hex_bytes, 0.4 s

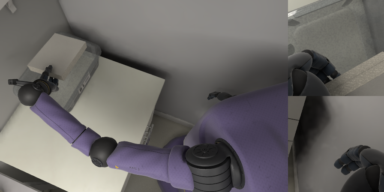R 387 931 334, -4 99 -14, -39 11 92, 83, tips 17 -11 104, 26 92 107, 7 92 107. L -353 708 388, 2 21 98, 4 -98 21, 28, tips 17 -18 106, 26 -62 107, 7 -62 107. Camera 1793, 2 92 38, 100 -2 0

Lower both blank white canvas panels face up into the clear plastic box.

8008008008008008000008008008008008008008008008007EF7A48338467F6828D65800800800800800800800800800
